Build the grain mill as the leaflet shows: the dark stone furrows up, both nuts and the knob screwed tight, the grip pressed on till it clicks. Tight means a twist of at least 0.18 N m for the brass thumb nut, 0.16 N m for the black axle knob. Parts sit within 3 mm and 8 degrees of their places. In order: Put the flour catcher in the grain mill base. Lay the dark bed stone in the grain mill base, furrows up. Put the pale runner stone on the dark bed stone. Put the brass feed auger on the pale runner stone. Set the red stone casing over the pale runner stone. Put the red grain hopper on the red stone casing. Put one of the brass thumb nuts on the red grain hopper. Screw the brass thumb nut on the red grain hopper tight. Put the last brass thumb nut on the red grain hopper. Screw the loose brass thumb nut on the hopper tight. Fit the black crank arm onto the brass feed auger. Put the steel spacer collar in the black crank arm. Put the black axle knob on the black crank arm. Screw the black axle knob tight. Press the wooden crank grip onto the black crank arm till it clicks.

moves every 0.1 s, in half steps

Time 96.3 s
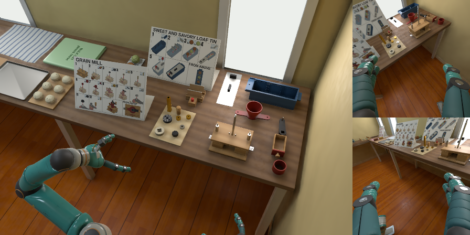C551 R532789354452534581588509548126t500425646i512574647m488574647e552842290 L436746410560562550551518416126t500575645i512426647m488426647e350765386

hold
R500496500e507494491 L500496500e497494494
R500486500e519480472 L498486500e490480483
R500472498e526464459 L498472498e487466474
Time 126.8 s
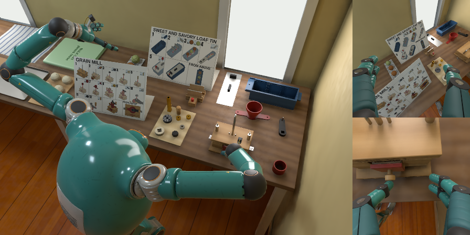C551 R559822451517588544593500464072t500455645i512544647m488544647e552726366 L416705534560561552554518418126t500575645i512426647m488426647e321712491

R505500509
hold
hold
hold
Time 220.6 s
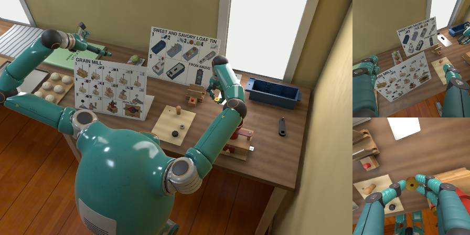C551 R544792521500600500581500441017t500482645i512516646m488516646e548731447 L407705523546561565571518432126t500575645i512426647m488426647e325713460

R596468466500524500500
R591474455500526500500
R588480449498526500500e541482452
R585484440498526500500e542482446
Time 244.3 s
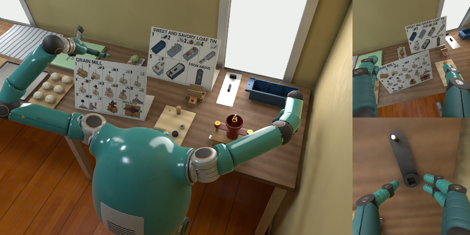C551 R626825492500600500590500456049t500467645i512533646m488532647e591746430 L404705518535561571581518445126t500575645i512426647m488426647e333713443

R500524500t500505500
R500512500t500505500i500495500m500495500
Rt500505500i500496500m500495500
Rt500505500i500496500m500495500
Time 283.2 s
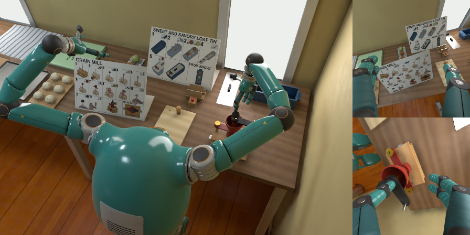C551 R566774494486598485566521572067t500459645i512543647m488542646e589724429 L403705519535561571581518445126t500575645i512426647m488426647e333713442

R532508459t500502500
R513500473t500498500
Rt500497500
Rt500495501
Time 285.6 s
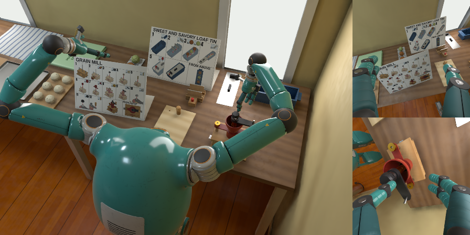C551 R568772491486598484565521573065t500460645i512543647m488542646e589723427 L404705518535561571581519445126t500575645i512426647m488426647e333713443

R458500455t500511500i500488500m500488500e512490463
R462502456500496500500i500488500m500488500e509490467
R477502469504474498500t500504500i500489500m500490500e506496479
R488506483510452497500t500500501i500495500m500495500e503498486
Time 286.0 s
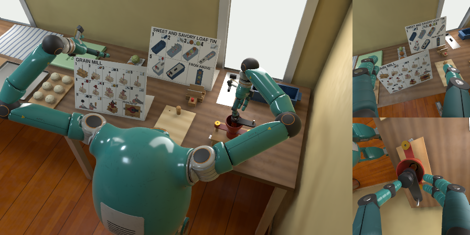C551 R561772482489598486555518582042t500472644i512530647m488530646e591722421 L404705518535561571581519445126t500575645i512426647m488426647e333713443

R493508491513442495500t500501501i500499500m500499500
R495508489513438493500t500505500i500497499m500497499
R497510490513438493500t500498501i500499500m500499500
R499512490513438495500i500499500
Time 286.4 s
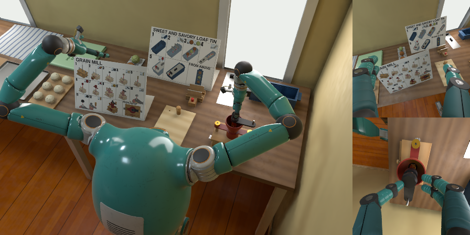C551 R559772480499600493514507599037t500474644i512528646m488528646e592721419 L403705518535561571581518445126t500575645i512426647m488426647e333713442

R499512492513440495500t500493502
R497504494515440495500t500496501
R495502491515440495500t500499500e505494472
R495502491513444495500
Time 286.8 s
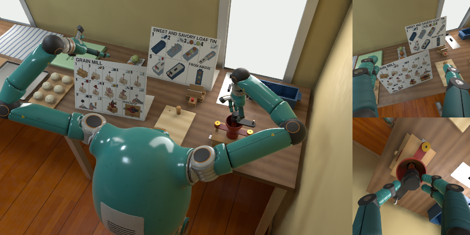C551 R558774479504600504469498595042t500470646i512528647m488528646e593722414 L404705518535561571581518445126t500575645i512426647m488426647e333713443

R496502496508464497500t500501500
Rt500504500i500496500m500496500
Rt500505500i500495500m500495500
R500504500t500505500i500495500
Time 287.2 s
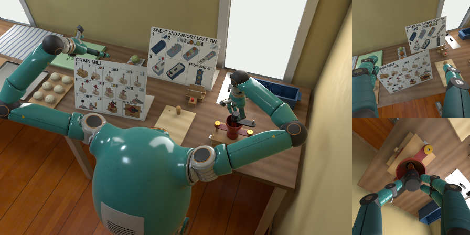C551 R558774479505600507459495591034t500474646i512525647m488525646e594722411 L404705518535561571581518445126t500575645i512426647m488426647e333713443

Rt500505500i500495500m500495500
Rt500505500i500495500m500495500
Rt500505500i500499500m500501500
Rt500505499i500497499m500497499
Rt500513495i500489497m500489497
Rt500521491i500482494m500481494
Rt500523489i500480493m500480493
Rt500524489i500480493m500479493
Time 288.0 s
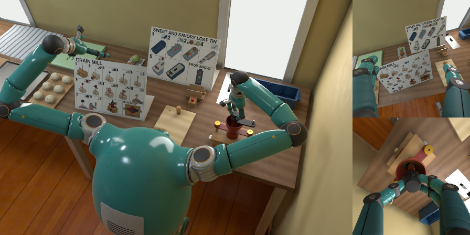C551 R558774479505600507459496591025t500480645i512521646m488522646e594722411 L404705518535561571581518445126t500575645i512426647m488426647e333713443

R500500500500506500500
R500498500500538500500
R500498500500574498500i500481493
R500500500500592498500
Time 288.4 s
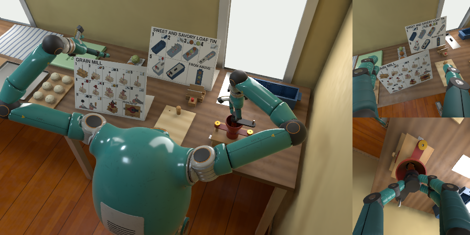C551 R558774479507600505495495600025t500480645i512521646m488522646e594722413 L404705518535561571581518445126t500575645i512426647m488426647e333713443

R500498500500594498500e494492516
R500498500498594500500
R500498500498596500500
R500498500500596498500e495492512
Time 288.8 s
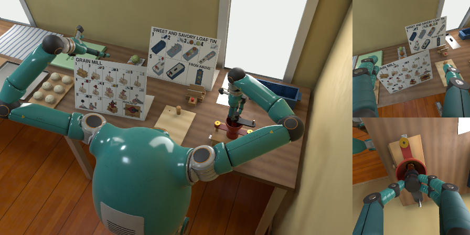C551 R557774479508600499561496579025t500480645i512521646m488522646e592721416 L404705518535561571581518445126t500575645i512426647m488426647e333713443

R500498500500594498500
R502498500500594498500
R502498498500588500500
R502498498500556500500
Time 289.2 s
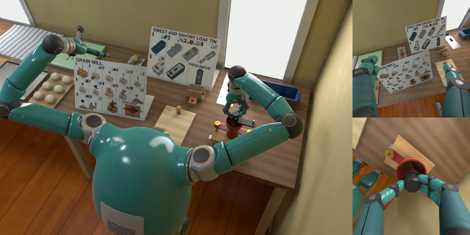C551 R557774480506600495596496526025t500480645i512520646m488522647e592720418 L404705519535561571581518445126t500575645i512426647m488426647e333713443

hold
R500498496498504500500
hold
R500498496500508500500
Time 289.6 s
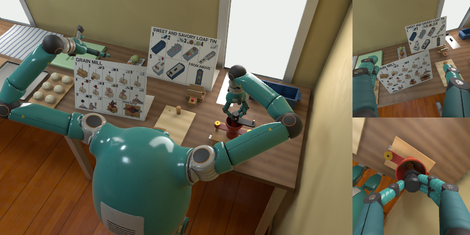C551 R557774480506600494598496522025t500480645i512520646m488522647e591720419 L404705519535561571581518445126t500575645i512426647m488426647e333713443

R500498496500544500500e498490496
R502498498500582498500
R502498498498600498500
R502498498500598500500
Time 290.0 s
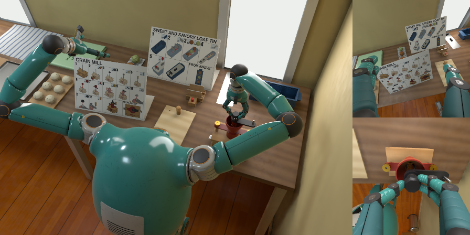C551 R557774480502600492593496464025t500480645i512520646m488522647e591719419 L404705519535561571581518445126t500575645i512426647m488426647e333713443

R500498496500562500500
hold
hold
R498498496500502500500
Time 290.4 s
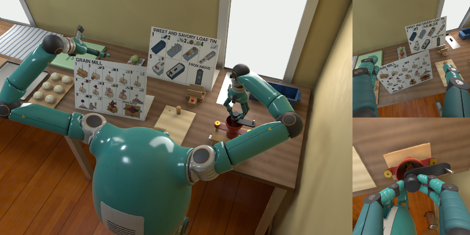C551 R558774480500600492585496448025t500479645i512520646m488522647e591719418 L404705519535561571581518445126t500575645i512426647m488426647e333713443

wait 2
R498496496t500518493i500486495m500484495
Rt500506498i500495499m500494499
Rt500499500i500501500m500501500
R498494496t500498500i500502500m500502500
Rt500498500i500503500m500503500
R498496498500494500500t500497500i500504500m500504500
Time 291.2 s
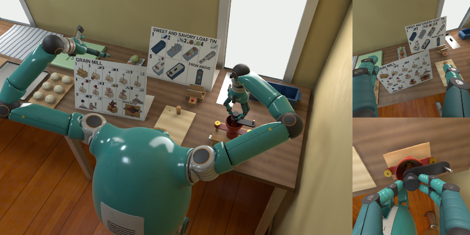C551 R558774480500600492585496447031t500475646i512523647m488524647e591719418 L404705518535561571581518445126t500575645i512426647m488426647e333713443

R498498500500464500500t500495500i500506500m500504500e498496502
R498500500500430502500
R498502498500412502500
R500504498500410500500i500501500
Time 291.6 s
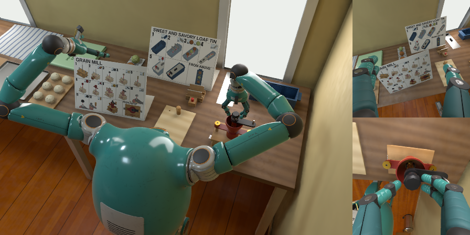C551 R557774479503600493599496488040t500471646i512528647m488528647e591719418 L404705518535561571581518445126t500575645i512426647m488426647e333713442

R500500498500412500500e500498498
R500498498500412500500i500499500
R500498498500412502500
R500500498500410502500
